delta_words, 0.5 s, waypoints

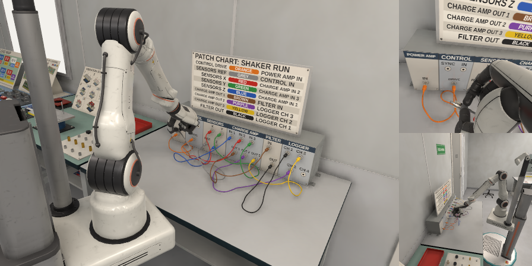R -82 562 1248, -23 91 33, 84 2 54, 0, tips 25 53 154, 27 80 156, 10 64 89, -14 61 80, -31 59 73. Base. Camera 705, 1 41 91, 100 -3 0

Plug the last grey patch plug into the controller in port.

R right 20 away 25 tipnear 2 cw 39 tipleft 1t502516492i502485492m500500500r500500500l501499501 B500500500
